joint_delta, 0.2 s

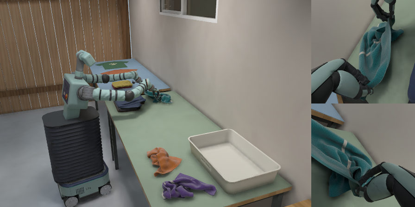R joints 86 39 -54 64 69 -73 60, 750 -143 59, 8 1 -100, 99 8 8, 0, tips 15 37 103, 18 50 104, 3 38 105. L joints 85 32 -46 58 76 -70 28, 741 79 59, 9 1 -100, -87 49 -7, 1, tips 13 -30 105, 18 -43 106, 3 -44 105. Torso joints 144. Base. Camera -311 -2133 939, 43 82 -38, 88 -48 -3

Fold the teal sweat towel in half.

R517512512512522477491500t502524486i499487495m502489493 L520510507514510469528499t504466482i497523487m501509495 B500500500
